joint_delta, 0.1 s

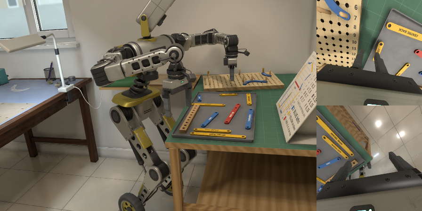R joints 89 53 -76 86 89 -104 33, 490 -310 163, 0 0 -100, 0 -100 0, 110. L joints 61 85 -59 124 -91 93 72, 330 352 93, 0 0 -100, 55 -83 0, 31. Torso joints 307. Base. Camera 1173 -1108 564, -66 67 -34, 73 68 -9

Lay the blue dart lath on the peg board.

L513395503509475547458500 B500500500
